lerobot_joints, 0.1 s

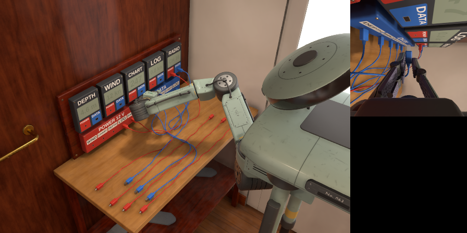R joints 47 110 -108 98 42 -103 29, 843 -226 970, 38 -88 -29, 6 -29 96, 14. Torso joints 621. Base. Camera -35 736 1832, 50 -62 -61, -78 -63 0
{"j1.pos": 47.0, "j2.pos": 110.1, "j3.pos": -108.1, "j4.pos": 98.2, "j5.pos": 42.1, "j6.pos": -103.4, "j7.pos": 29.3, "grip.pos": 12, "t1.pos": 620.7, "forward.pos": 0.0, "left.pos": 0.0, "turn_left.pos": 0.0}

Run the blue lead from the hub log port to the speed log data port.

{"j1.pos": 43.4, "j2.pos": 109.5, "j3.pos": -117.5, "j4.pos": 91.6, "j5.pos": 35.3, "j6.pos": -107.3, "j7.pos": 29.7, "grip.pos": 0, "t1.pos": 619.9, "forward.pos": 0.1, "left.pos": -0.1, "turn_left.pos": 0.0}
